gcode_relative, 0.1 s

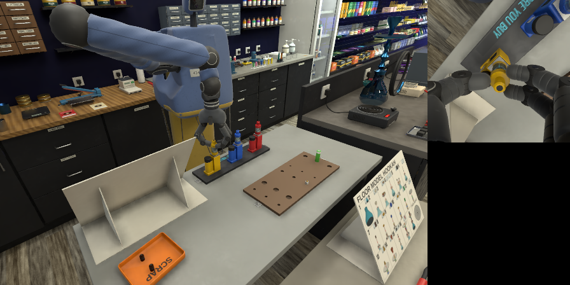R 572 -166 140, -1 0 -100, 59 81 0, 18, tips 0 -23 158, 15 19 160, -15 18 160. Base. Camera 1379 -538 640, -80 37 -48, 44 89 -5

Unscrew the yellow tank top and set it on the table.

G91 G1 X0.3 Y-0.1 Z0.4 A0.1 B0.1 C10.1 S3.4
M100 (middle) 0.0 -1.4 -0.4
